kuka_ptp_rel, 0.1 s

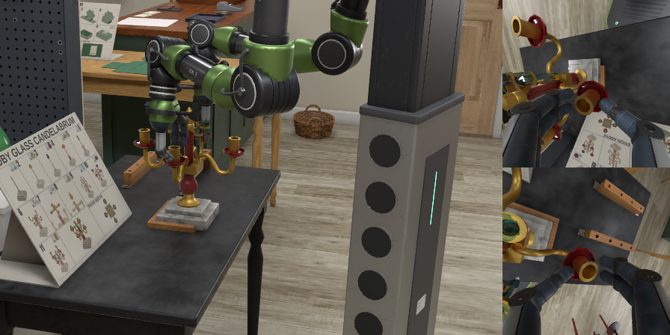R joints -12 7 90 15 -106 58, 519 -147 968, 29 -26 -92, 66 -64 39, 36, tips 0 -27 145, 12 26 146, -12 26 146. L joints -18 -4 103 -11 -104 -61, 432 72 969, 12 -45 -89, -20 86 -47, 37, tips 0 27 145, 12 -26 146, -12 -26 147. Torso joints 822. Base. Camera -648 1371 1491, 52 -79 -32, -83 -56 3

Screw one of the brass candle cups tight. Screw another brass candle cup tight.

R: PTP_REL {A1 0.96, A2 -0.46, A3 0.56, A4 -3.18, A5 -1.52, A6 -13.86}
R: GRIP(36.2)
L: PTP_REL {A1 -1.13, A2 -0.57, A3 0.60, A4 3.19, A5 -1.19, A6 13.92}
